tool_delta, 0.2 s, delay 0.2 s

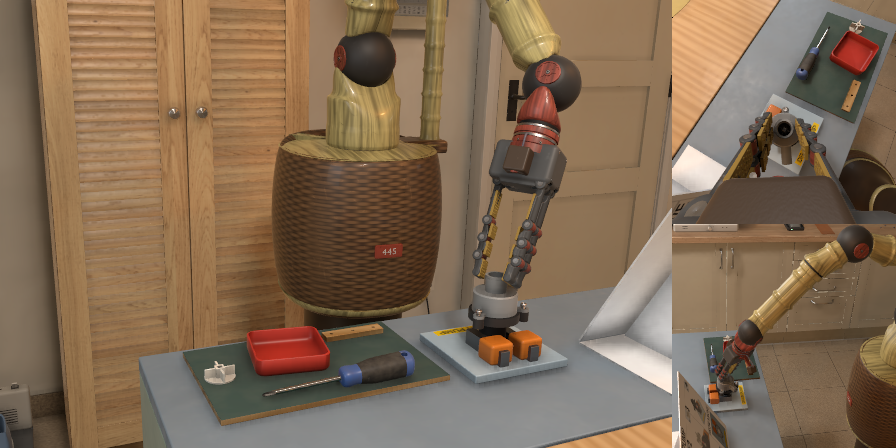R 231 313 971, -29 88 -38, -80 0 61, 37. Base. Camera 445, 0 26 97, 100 -2 0

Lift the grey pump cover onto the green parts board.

R500501499501500500497 B500500500
